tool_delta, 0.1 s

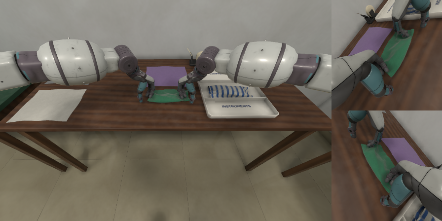R 121 494 529, 12 97 -20, -53 24 81, 50, tips 21 23 153, 30 93 154, 6 94 154. L -116 492 535, -13 97 -21, -53 -24 -81, 51, tips 21 -23 153, 30 -94 155, 6 -93 155. Base. Head 0 49. Camera 1322, 0 75 66, 100 0 0

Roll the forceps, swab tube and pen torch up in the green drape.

R498504502501500500503t500500500i500503500m500501501 L497496501500500500501t500500500i500497500m500499500 B500500500 E500500
